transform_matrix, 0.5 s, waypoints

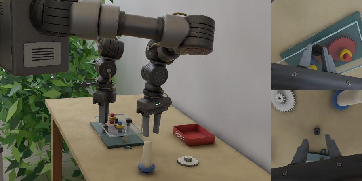R 419 -239 101, 0 0 -100, -99 -16 0, 40. L 382 24 71, 0 0 -100, 83 55 0, 23. Base. Camera -437 -1348 627, 56 79 -26, 82 -56 5
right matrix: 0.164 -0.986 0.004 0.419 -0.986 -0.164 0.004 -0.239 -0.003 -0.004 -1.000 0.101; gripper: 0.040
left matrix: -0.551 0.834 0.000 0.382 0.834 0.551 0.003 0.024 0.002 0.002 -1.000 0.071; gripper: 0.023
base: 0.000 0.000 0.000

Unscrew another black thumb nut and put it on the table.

left matrix: -0.870 0.493 -0.001 0.382 0.493 0.870 0.003 0.024 0.002 0.002 -1.000 0.075; gripper: 0.000
